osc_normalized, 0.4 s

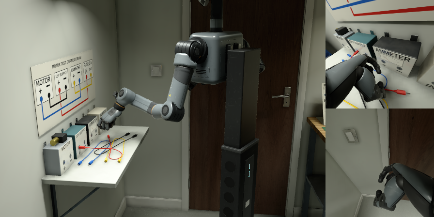R 471 -297 1113, 55 33 -76, 37 -92 -14, 11, tips 18 27 108, 26 65 109, 6 44 75, -13 40 67. L 531 342 1002, 36 -19 -91, -12 -98 16, 11, tips 17 -27 108, 26 -66 109, 6 -44 75, -13 -40 66. Base. Camera -852 1542 1611, 61 -75 -27, -78 -63 -1

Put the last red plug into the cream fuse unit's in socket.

[0.000, 0.000, 0.000, 0.000, 0.000, 0.000, 0.77, 0.000, 0.000, 0.000, 0.000, 0.000, 0.000, 0.000, 0.000, 0.000, 0.000, 0.000, 0.000, 0.167, -0.245, -0.186, 0.125, -0.034, -0.319, 0.77, 0.000, 0.000, 0.000, 0.000, 0.000, 0.000, 0.000, 0.000, 0.000, 0.000, 0.000, 0.000, 0.000, 0.000, 0.000]
